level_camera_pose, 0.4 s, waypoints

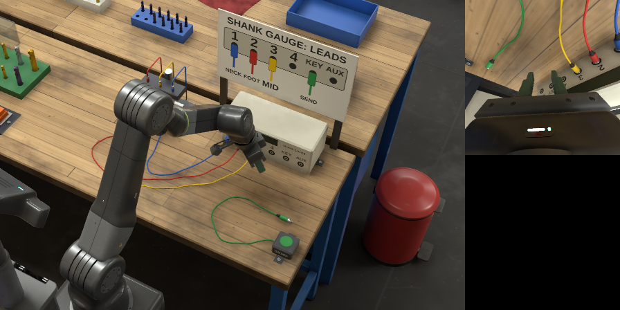R 115 1538 1279, 32 94 13, -39 0 92, 35. Base. Camera 1629, 2 76 65, 100 -3 0
R529884570532594513461500592035 B500500500

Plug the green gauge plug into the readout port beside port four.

R541887547534594499505500600035
